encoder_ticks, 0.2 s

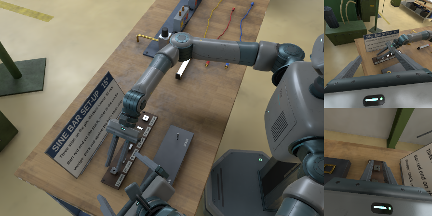R joints 89 12 -92 79 -87 37 -5, 733 186 929, 27 73 -63, 94 -35 0, 34. L joints 77 55 -25 99 -83 92 13, 640 329 1203, 53 -60 -60, -59 -77 24, 128. Torso joints 602. Base. Camera 519 554 1834, 5 -58 -81, -100 -8 0
3060,2190,1004,2950,1056,2465,1994,34,2923,2670,1765,3180,1098,3095,2193,128,602,0,0,2048

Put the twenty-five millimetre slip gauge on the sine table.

3033,2181,994,2937,1037,2443,1988,34,2923,2670,1766,3180,1098,3095,2193,128,602,0,0,2048
